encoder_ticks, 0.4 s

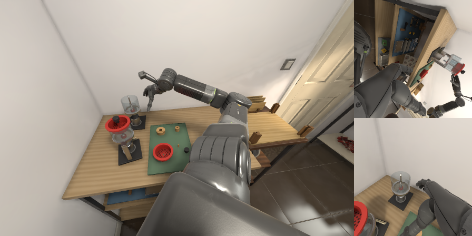R joints -24 77 37 112 61 -65 70, 437 -497 1116, 35 32 -88, 71 -71 3, 96, tips 15 -28 113, 21 122 114, 4 122 115, -12 123 112, -28 118 91. L joints -18 29 -13 115 100 -59 78, 256 46 951, -4 -91 41, -30 41 86, 96, tips 15 12 123, 21 -106 124, 4 -106 125, -13 -107 122, -28 -104 102. Torso joints 380. Base. Head -63 41. Camera 28 -78 1481, 35 -68 -65, -89 -46 0
1771,2925,2474,3320,2746,1313,2848,96,15,-28,113,21,122,114,4,122,115,-12,123,112,-28,118,91,1842,2373,1897,3355,3184,1374,2935,96,15,12,123,21,-106,124,4,-106,125,-13,-107,122,-28,-104,102,380,0,0,2048,1333,2509

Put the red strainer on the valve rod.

1676,2743,2576,3493,2697,1225,2729,96,15,-28,113,21,121,114,4,121,116,-12,123,112,-28,118,91,1842,2373,1896,3355,3184,1375,2935,96,15,12,123,21,-106,124,4,-106,125,-13,-107,122,-28,-104,102,380,0,0,2048,1333,2509
